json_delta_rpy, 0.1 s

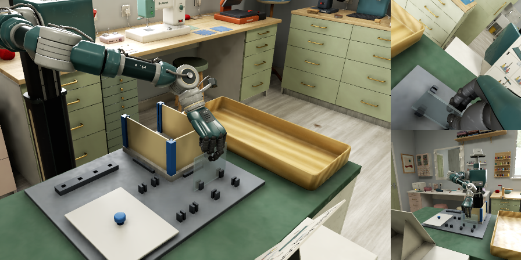R 693 43 106, 0 -1 -100, 100 -10 0, 0, tips 15 38 124, 24 53 125, 6 53 125, -10 40 61, -21 40 56. Base. Camera 1194 -665 650, -55 69 -47, 77 63 3

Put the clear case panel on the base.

{"arm": {"ring": {"ring_x": 0.1, "ring_y": 0.5, "ring_z": -1.8}}}
